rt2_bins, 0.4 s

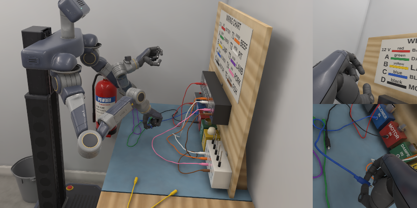R 451 -99 74, -1 -1 -100, 77 64 -1, 0, tips 17 37 105, 19 57 107, 7 45 63, -10 42 56, -22 42 51. L 486 103 384, 99 0 -15, -11 -68 -73, 11, tips 18 -28 106, 18 -66 108, 6 -43 74, -10 -40 66, -22 -39 60. Base. Camera 465 -1362 786, 0 91 -41, 100 3 7

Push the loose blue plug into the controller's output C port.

0 166 172 164 127 130 163 255 128 128 128 128 128 128 128 128 128 128 128 128 128 128 128 128 128 127 128 129 128 226 128 128 128 128 128 128 128 128 128 128 128 128 128 128 128 128 128 128
